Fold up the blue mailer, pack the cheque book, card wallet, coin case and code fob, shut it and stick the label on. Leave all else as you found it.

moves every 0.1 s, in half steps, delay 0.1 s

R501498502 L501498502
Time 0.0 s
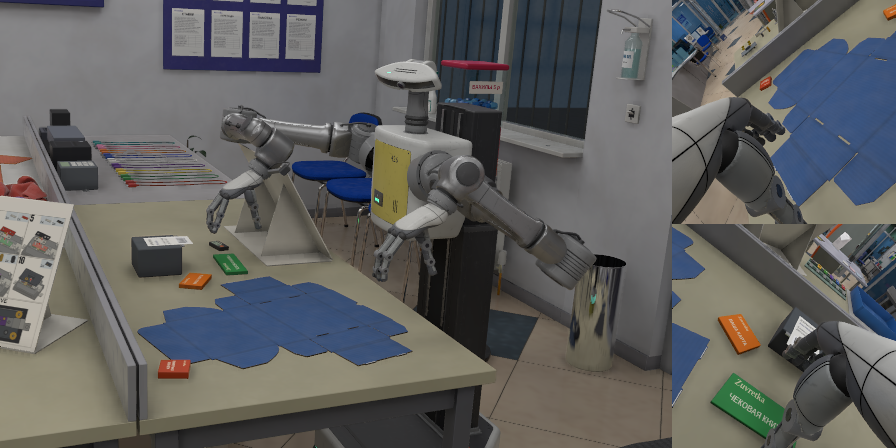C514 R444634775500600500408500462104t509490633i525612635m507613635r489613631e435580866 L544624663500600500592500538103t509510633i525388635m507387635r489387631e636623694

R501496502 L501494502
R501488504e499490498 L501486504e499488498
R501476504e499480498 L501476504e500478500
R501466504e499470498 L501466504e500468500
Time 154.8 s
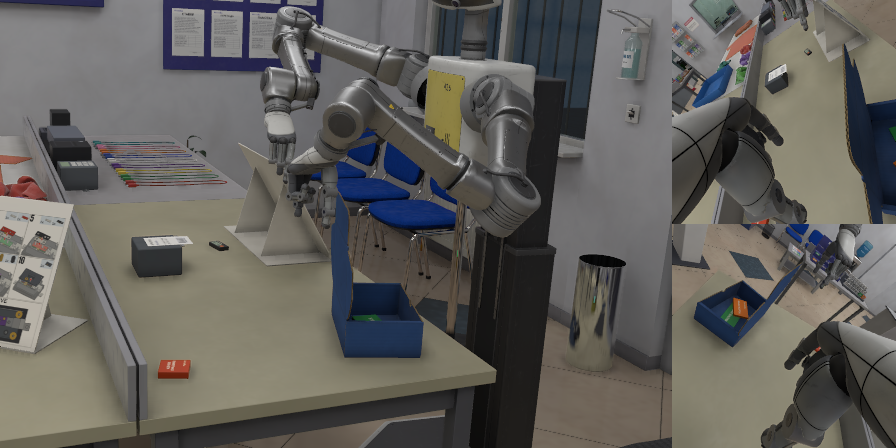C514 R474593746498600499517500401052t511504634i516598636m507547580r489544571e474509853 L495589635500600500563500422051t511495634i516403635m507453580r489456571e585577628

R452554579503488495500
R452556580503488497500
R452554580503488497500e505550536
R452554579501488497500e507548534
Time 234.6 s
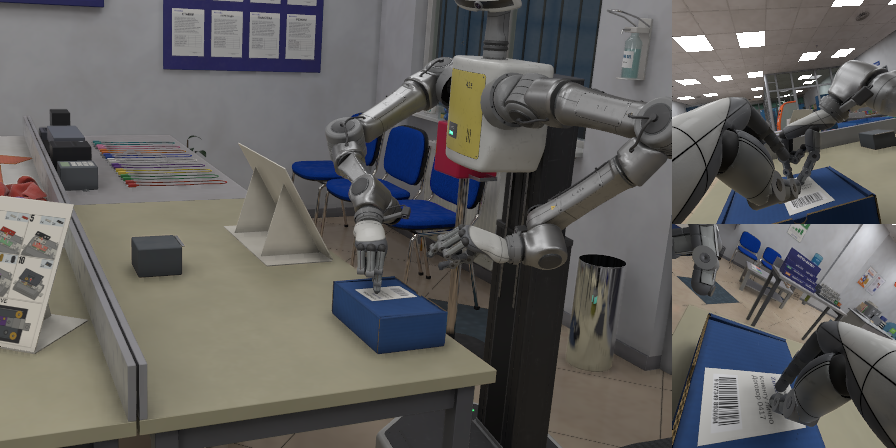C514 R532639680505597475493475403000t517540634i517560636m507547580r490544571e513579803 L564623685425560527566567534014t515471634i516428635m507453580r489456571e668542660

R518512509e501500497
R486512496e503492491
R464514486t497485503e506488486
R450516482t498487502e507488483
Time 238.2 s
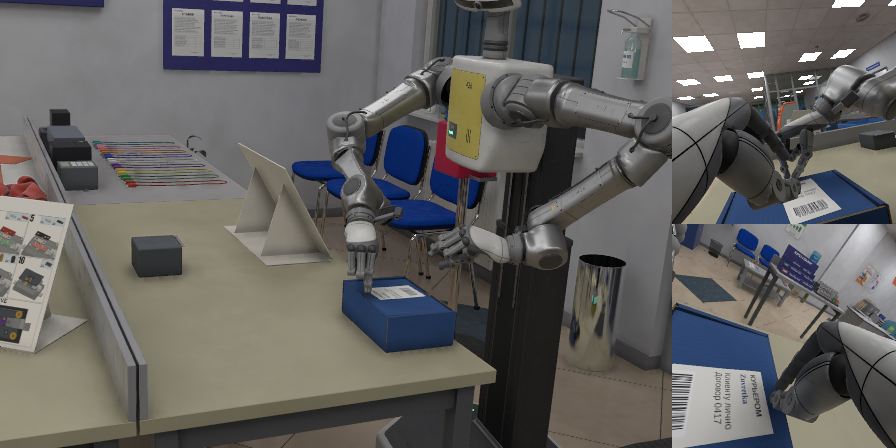C514 R526638677505597475492476403000t517543634i517560636m507547580r490544571e513574799 L564623685425560527566567534014t515471634i516428635m507453580r489456571e669542660

Rt499494502
Rt499494501
R503500503t499493501
R503492503
R508484506t499493501
R517482513500504500500t500498501
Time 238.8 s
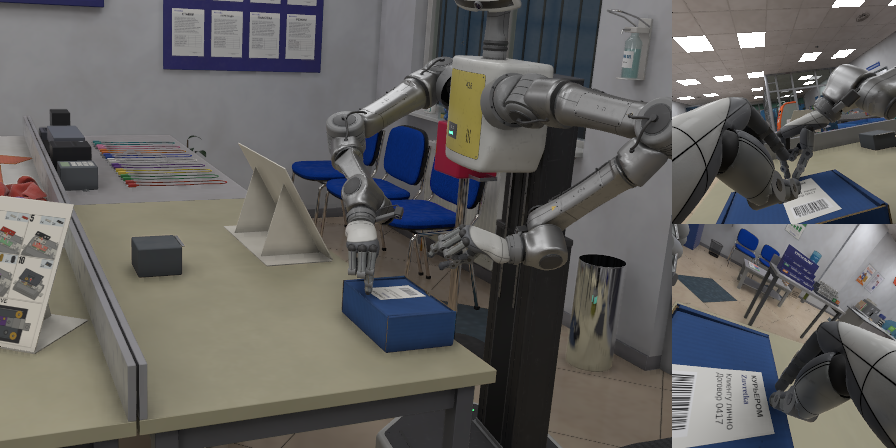C514 R526638677505597476492476403000t517540635i517560636m507547580r490544571e513574799 L564623685425560527566567534014t515471634i516428635m507453580r489456571e669542660

R523488520500508500500t500503500
R523502520500508500500t501504499e502516508
R519512513500506500500e505510503
R511520507e507508496
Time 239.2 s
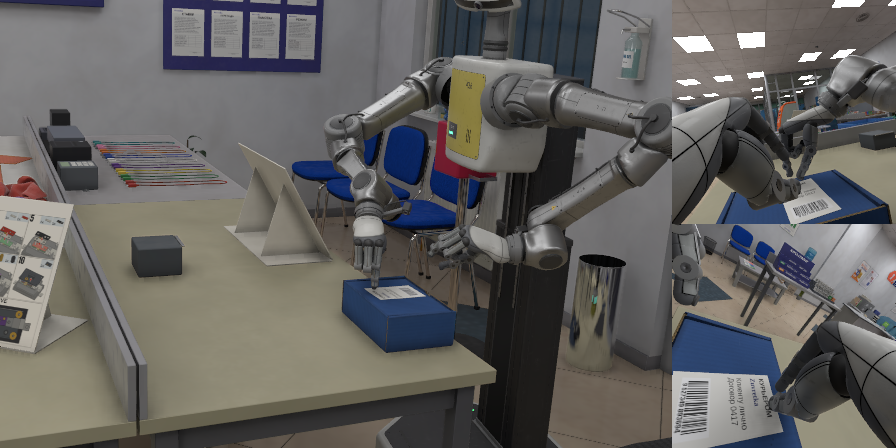C514 R530636680504597475488476404000t517539635i517560636m507547580r490544571e512576802 L564623685425560527566567534014t515471634i516428635m507453580r489456571e669542660

R508516506e505502496
R513488508e495488497
R530470514
R552474525
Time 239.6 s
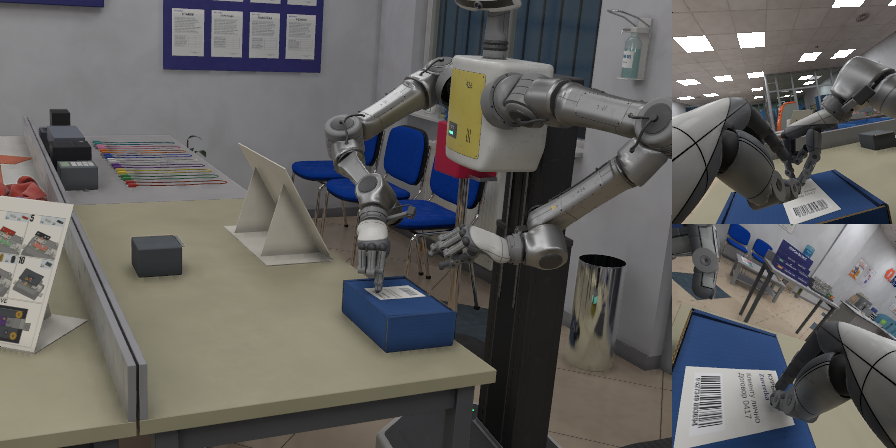C514 R532638681504597475486476404000t517542634i517560636m507547580r490544571e512576802 L564623685425560527566567534014t515471634i516428635m507453580r489456571e669542660

R572490536
R579502538
R571508532e514528504
R545522521e515524501
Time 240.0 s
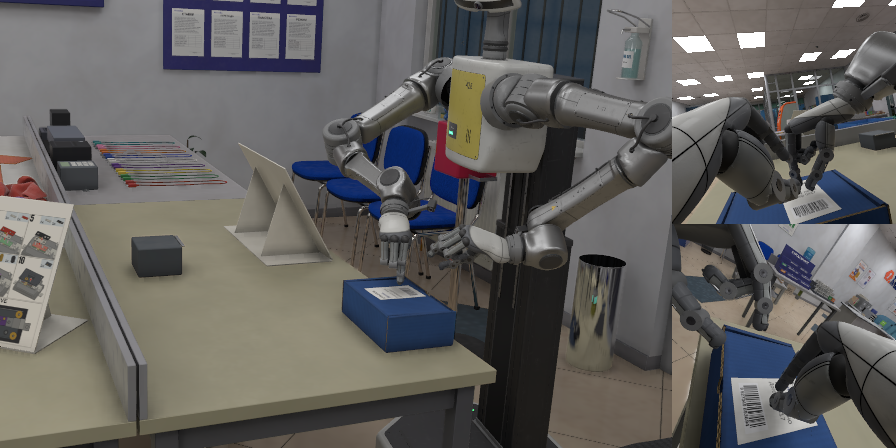C514 R546635688504597475486476404000t517541634i517560636m507547580r490544571e512581805 L564623685425560527566567534014t515471634i516428635m507453580r489456571e669542660

R513530508e513520500
R487520498e506504498
R472504490e498490494
R462504487e496488495
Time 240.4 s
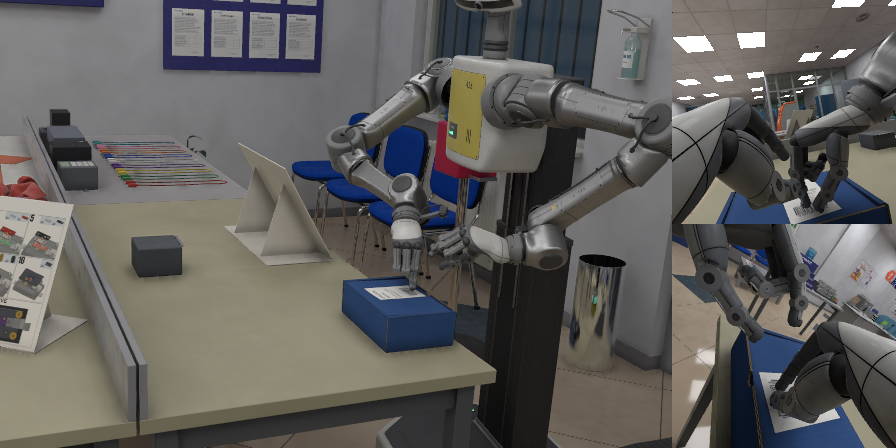C514 R551639690504597475486476404000t517542634i517560636m507547580r490544571e514584806 L564623685425560527566567534014t515471634i516428635m507453580r489456571e669542660

R460502488
R460502488t499496502
R463502489t499495502
R468502491t499494502
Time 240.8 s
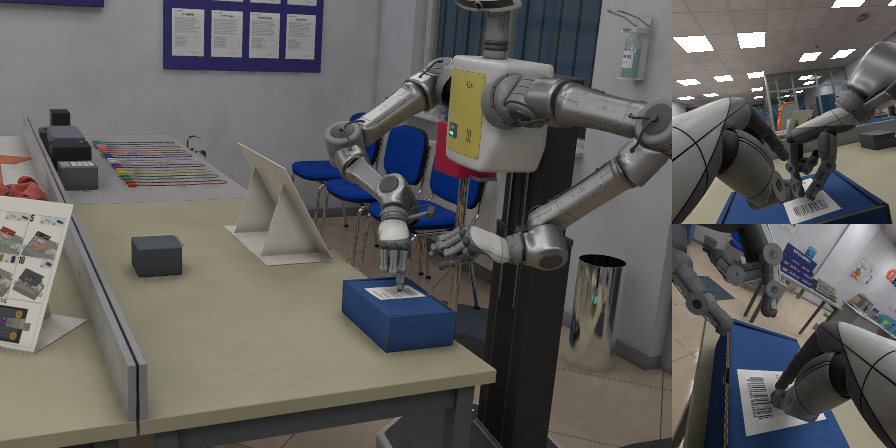C514 R544639687504597475487476404000t518544633i517560636m507547580r490544571e513581805 L564623685425560527566567534014t515471634i516428635m507453580r489456571e669542660

R473504494t499493502
Rt499492502
hold
Rt498492502
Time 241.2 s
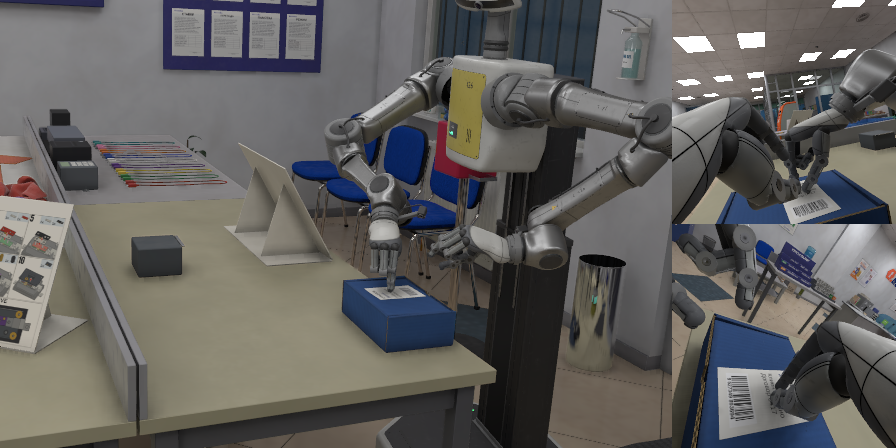C514 R538639685505597475487476404000t517544634i517560636m507547580r490544571e512580804 L564623685425560527566567534014t515471634i516428635m507453580r489456571e669542660

Rt498491502
R494500502t498489502i500502500 L501496502t500502500i500497500
R496486501t497484502i499505500 L501492502t499506500i500494500
R498470507t497480501i499509500 L501488502t499509500i500491500
R499452521t498485499i499511500e475466512 L501484504t499511500i500489500
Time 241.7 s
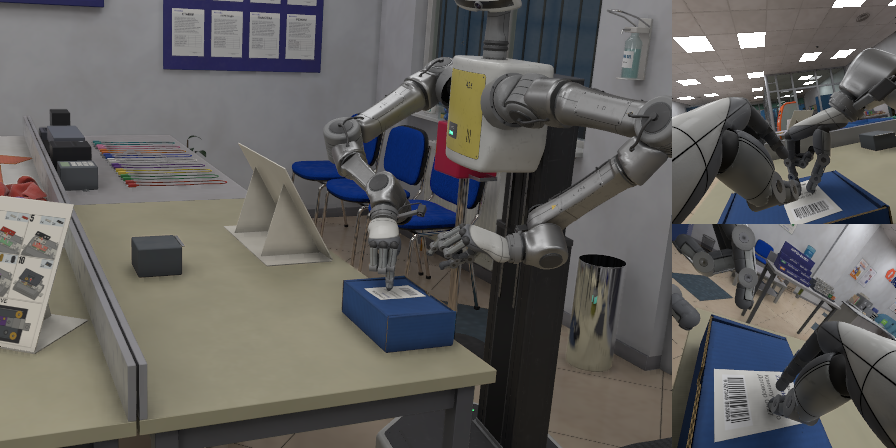C514 R538637685504597476486476404006t515533636i517563636m507547580r490544571e512579804 L564622685425560527566567534019t514474634i516425635m507453580r489456571e668542660

R498440540t499494499i499511500e464460524 L502480506t498511500i500489500
R495444563t500497499i500511500e457466543 L501478504t498511500i500489500
R493452578t499496500i500511500e456472558 L503482501
R492456587t499492500i500512500e456472567 L501484502
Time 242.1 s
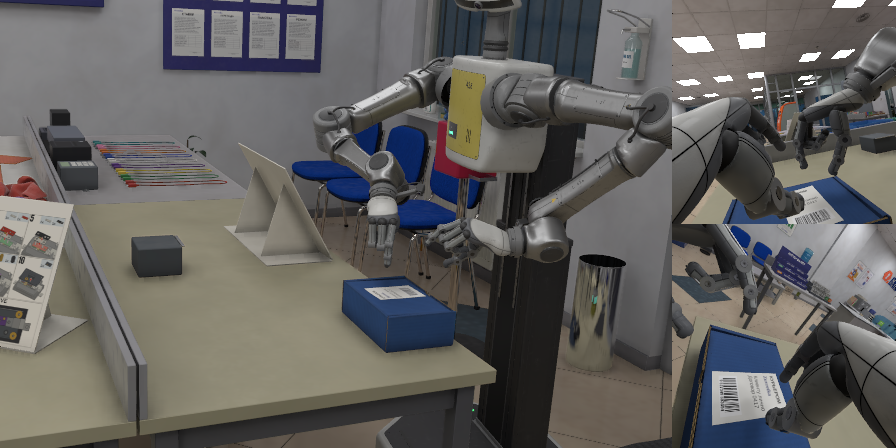C514 R537626695504597475486476404023t514523634i516577636m507547580r490544571e504572811 L564618685425560527566567534039t512487635i516411635m507453580r489456571e667537659

R493458584e461470563 L501488504
R495464571e470474552
R498472551e479478538
R500486527
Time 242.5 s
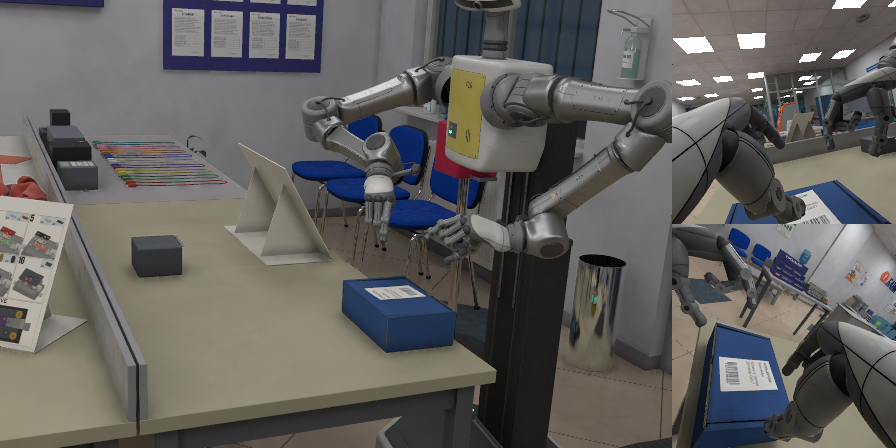C514 R535618711504597475486475404035t513515635i516586636m507547580r490544571e496567825 L564616685425560527566567534043t512490634i516409635m507453580r489456571e665534659

R501496508
hold
hold
hold
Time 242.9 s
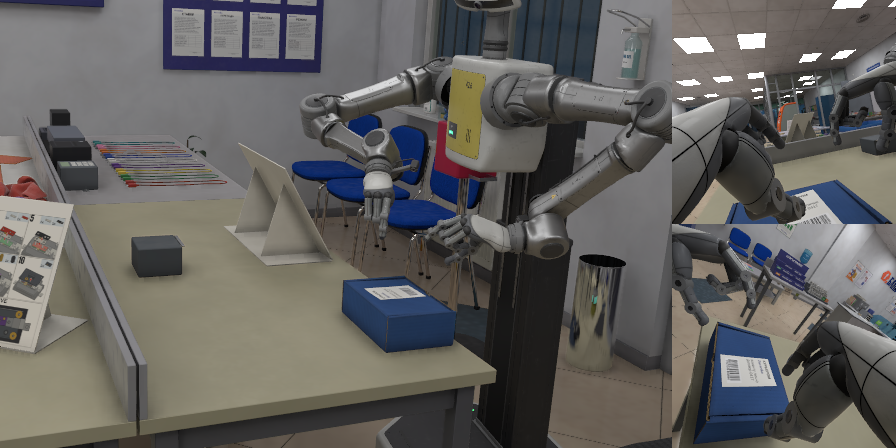C514 R535617712504597475486476404035t513515635i516587636m507547580r490544571e495566828 L564617685425560527566567534043t512490634i516409635m507453580r489456571e665534659

hold
L501496504
L501494504
hold
L503498503
hold
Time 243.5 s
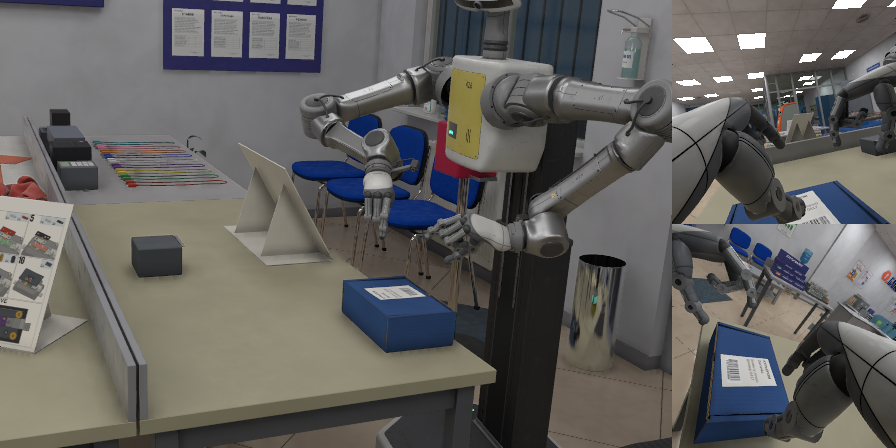C514 R535617713504597475486476404035t513515635i516587636m507547580r490544571e495566828 L564616685425560527566567534043t512490634i516409635m507453580r489456571e665534658

hold
L501498502
hold
hold
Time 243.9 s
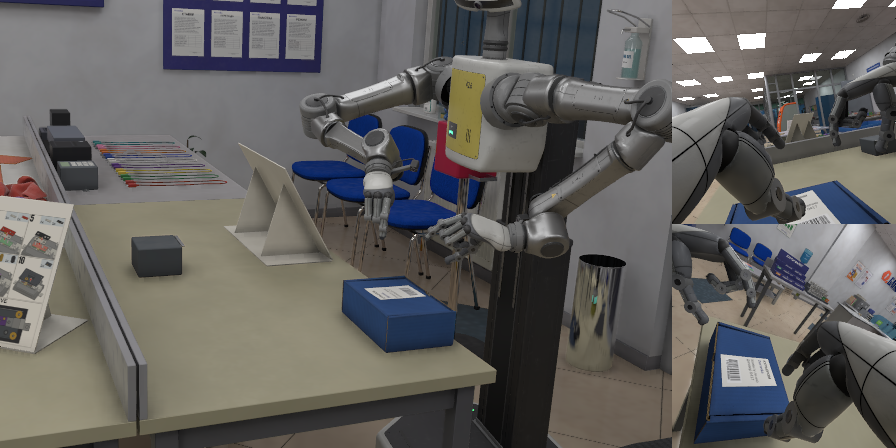C514 R535617713504597475486476404035t513515635i516587636m507547580r490544571e495566828 L564616685425560527566567534043t512490634i516409635m507453580r489456571e665534659

hold
hold
hold
hold
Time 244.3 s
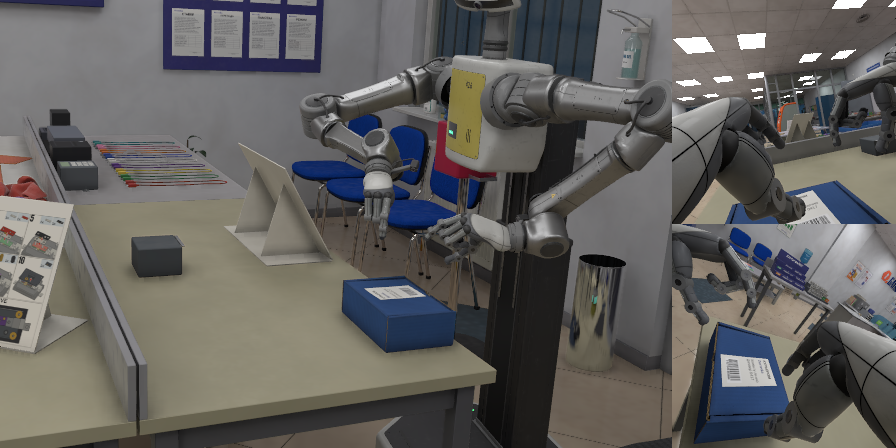C514 R535617713504597475486476404035t513515635i516587636m507547580r490544571e495566828 L564616685425560527566567534043t512490634i516409635m507453580r489456571e665534658

done
